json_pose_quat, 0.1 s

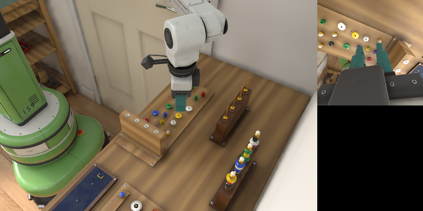R 772 74 122, 0 0 -100, 50 -87 0, 26. Base. Camera 1015 -381 688, -38 55 -75, 84 54 -3
{"arm": {"position": [0.772, 0.074, 0.122], "rotation": [0.001, -0.966, -0.260, -0.001], "gripper": 0.026}, "base": [0.000, 0.000, 0.000]}

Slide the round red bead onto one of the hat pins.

{"arm": {"position": [0.741, 0.063, 0.112], "rotation": [0.001, -0.940, -0.340, -0.001]}}
